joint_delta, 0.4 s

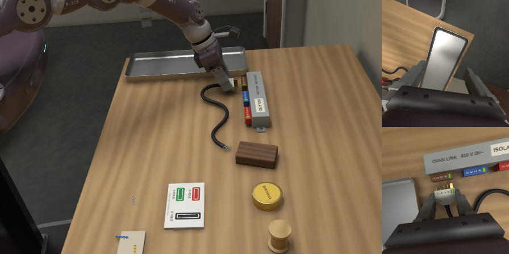R joints -33 78 5 46 -27 37 -118, 607 98 833, 39 -7 -92, -15 -99 1, 47. L joints 14 19 21 107 0 33 -14, 407 277 985, 0 0 -100, 0 100 0, 94. Torso joints 743. Camera 440 -870 1453, 4 78 -62, 99 -12 -9

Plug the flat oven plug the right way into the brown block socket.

R508527481469516517472490
